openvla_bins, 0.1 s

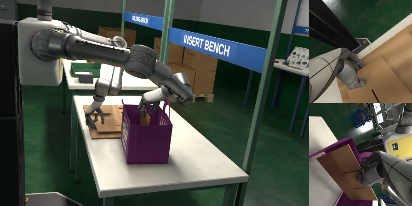R -43 50 1457, -30 67 68, -93 -7 -35, 0, tips 17 43 134, 26 58 135, 7 58 135, -11 47 60. L -324 120 1725, 31 86 40, 90 -40 16, 36, tips 14 -25 134, 26 -77 135, 7 -77 135, -11 -44 71. Base. Camera 689, 10 -95 -29

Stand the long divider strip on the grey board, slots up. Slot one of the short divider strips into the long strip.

128 140 131 128 127 132 0 128 128 128 128 128 128 128 128 128 128 128 128 136 128 130 129 129 125 88 128 128 128 128 128 128 128 128 128 128 128 128 128 128 128
